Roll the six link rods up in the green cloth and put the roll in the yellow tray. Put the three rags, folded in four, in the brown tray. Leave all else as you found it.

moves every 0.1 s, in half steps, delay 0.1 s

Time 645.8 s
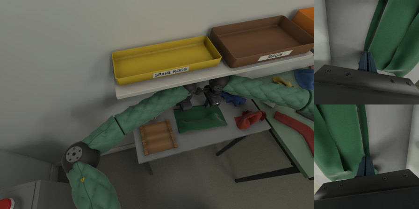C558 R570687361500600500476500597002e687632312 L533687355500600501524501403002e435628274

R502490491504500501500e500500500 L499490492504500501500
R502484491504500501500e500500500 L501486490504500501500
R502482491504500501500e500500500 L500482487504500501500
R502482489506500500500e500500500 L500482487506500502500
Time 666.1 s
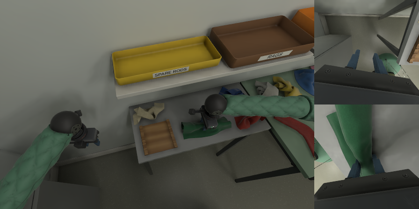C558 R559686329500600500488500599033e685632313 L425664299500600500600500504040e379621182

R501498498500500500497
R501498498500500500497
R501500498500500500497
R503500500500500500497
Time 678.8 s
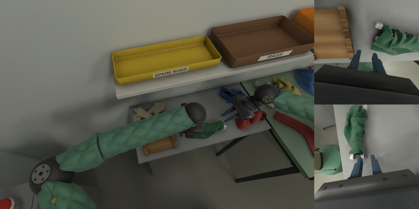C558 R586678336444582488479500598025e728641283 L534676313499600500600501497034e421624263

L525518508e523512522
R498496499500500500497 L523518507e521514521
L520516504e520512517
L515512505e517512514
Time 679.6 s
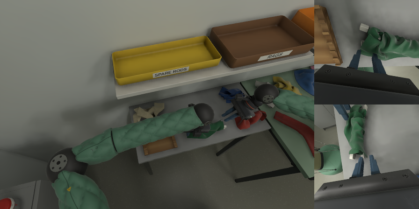C558 R586678336444582487479500598019e727642283 L542682316499600500600501497034e426626268

hold
R497498497 L498498499
L496498499
R495498496 L494498498
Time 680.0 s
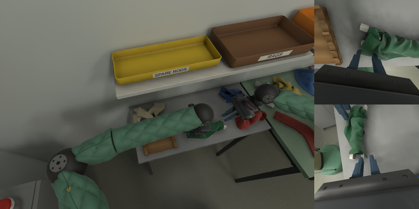C558 R586678336444582487479500598019e727642283 L542682316499600500600501497034e426626268

R497496497
hold
hold
hold
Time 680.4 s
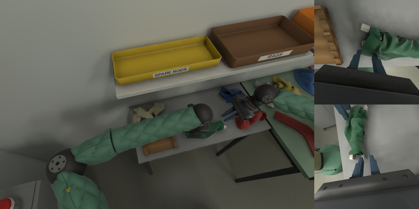C558 R586678336444582487479500598019e727642283 L541683316499600500600501497034e426626267

L498498499
hold
hold
hold
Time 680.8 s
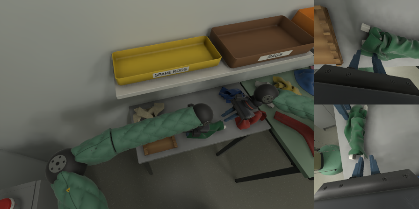C558 R586678336444582487479500598019e727642283 L541683316499600500600501497034e426626267

hold
hold
hold
hold
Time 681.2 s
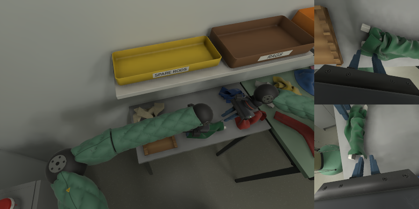C558 R586678336444582487479500598019e727642283 L541683316499600500600501497034e426626267

hold
hold
hold
hold
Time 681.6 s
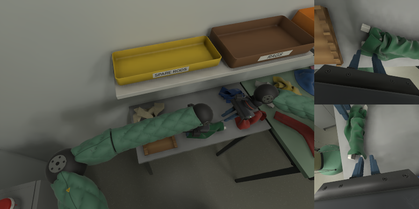C558 R586678336444582487479500598019e727642283 L541683316499600500600501497034e426626267

hold
hold
hold
hold
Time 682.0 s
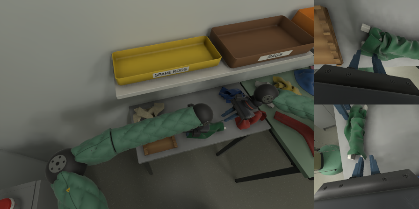C558 R586678336444582487479500598019e727642283 L541683316499600500600501497034e426626267

hold
hold
hold
hold
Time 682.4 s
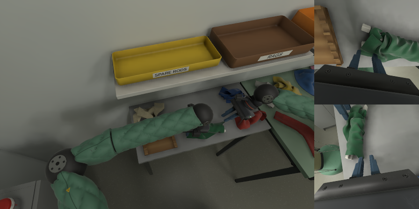C558 R586678336444582487479500598019e727642283 L541683316499600500600501497034e426626267

hold
R497500497 L500502497
R494502498 L500506497
R493506496 L498508499
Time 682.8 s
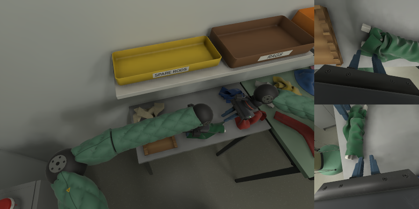C558 R585678336444582487479500598019e727642283 L542683316499600500600501497034e426626267

R491508498 L498508499
R493508496 L498510499
R493506496 L500510497
R494504498 L500508497
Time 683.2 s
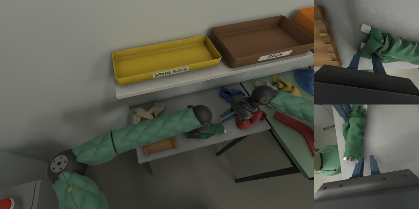C558 R584680336444582487479500598019e726643284 L541686316499600500600501497034e426628267

R494504498 L500506497
hold
hold
hold
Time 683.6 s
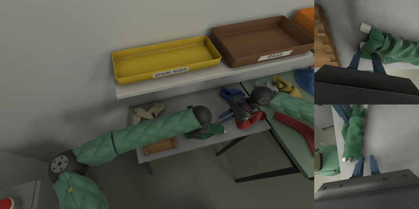C558 R583681336444582487479500598019e726643284 L542686316500600500600500497033e426628267

L497502497500500500492
hold
hold
hold
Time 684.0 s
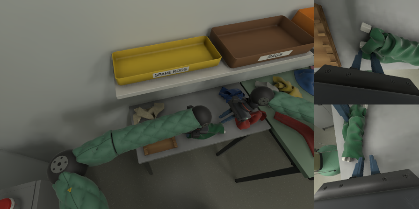C558 R583681336444582487479500598019e726643284 L542686316500600500600500497026e426628267

L498502499500500500494
hold
hold
R498496499502500501494 L497502497500500500490
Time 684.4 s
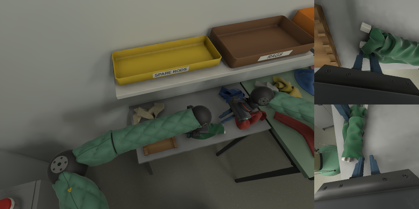C558 R583681336444582487479500598019e726643284 L542686316500600500600500497020e425628267

L498502496500500500490
L498502496499500502504
hold
hold
